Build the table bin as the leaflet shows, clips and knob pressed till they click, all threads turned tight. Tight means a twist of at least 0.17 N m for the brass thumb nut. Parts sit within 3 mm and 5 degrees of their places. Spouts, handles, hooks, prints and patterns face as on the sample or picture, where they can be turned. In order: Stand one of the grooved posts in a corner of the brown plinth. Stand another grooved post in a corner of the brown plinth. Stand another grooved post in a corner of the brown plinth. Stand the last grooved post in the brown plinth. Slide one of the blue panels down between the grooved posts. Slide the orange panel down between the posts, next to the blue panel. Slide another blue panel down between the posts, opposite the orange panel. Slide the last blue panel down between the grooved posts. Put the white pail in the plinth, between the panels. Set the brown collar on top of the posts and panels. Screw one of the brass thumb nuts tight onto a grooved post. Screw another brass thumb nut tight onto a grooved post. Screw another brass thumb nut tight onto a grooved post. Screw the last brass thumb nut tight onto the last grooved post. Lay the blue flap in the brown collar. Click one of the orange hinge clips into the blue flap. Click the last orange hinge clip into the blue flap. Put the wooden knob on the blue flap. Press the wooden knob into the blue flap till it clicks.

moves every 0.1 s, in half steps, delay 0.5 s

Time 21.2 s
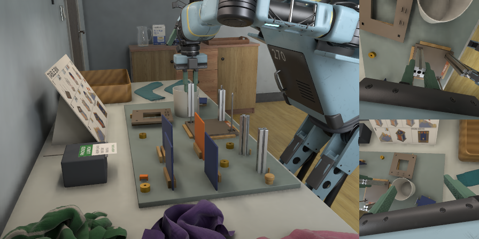C519 R496541610450583474453499588110e561509690 L512577548500600500598500518021e539502479

hold
hold
L500502500500500500518
hold
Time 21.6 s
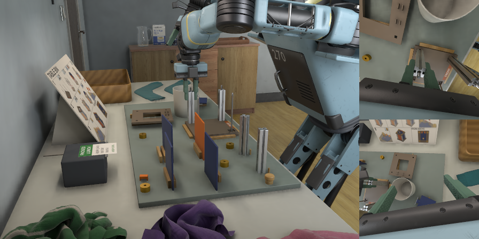C519 R496541610450583474453499588110e561509690 L512583548500600499598500519021e538505479

hold
hold
L500498500
L500486500
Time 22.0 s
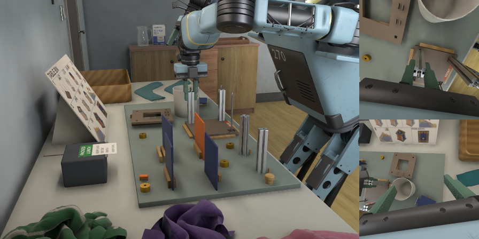C519 R496541610450583474453499588110e561509690 L512583548500600499598501519021e538505479

L500470500
L500446498
L505430490500498500500
L519440467500490500500e515456461
